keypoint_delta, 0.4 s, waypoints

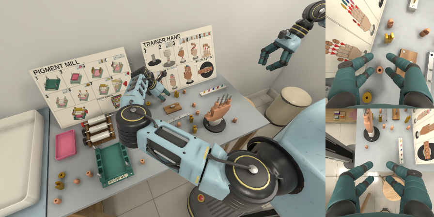R 443 440 579, -46 87 -20, -40 0 92, 26, tips 18 -21 131, 19 21 131, -19 21 131, -19 -21 131. L -16 626 590, 41 86 32, 62 0 -78, 25, tips 19 21 131, 19 -21 131, -19 -21 131, -19 20 131. Base. Camera 676, -3 79 62, 100 3 0

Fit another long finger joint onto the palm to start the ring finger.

R500500500t500500500i500500500m500500500r500500500 L500511500503499497497499504t500500500i500500500m500500500r500500500 B500500500
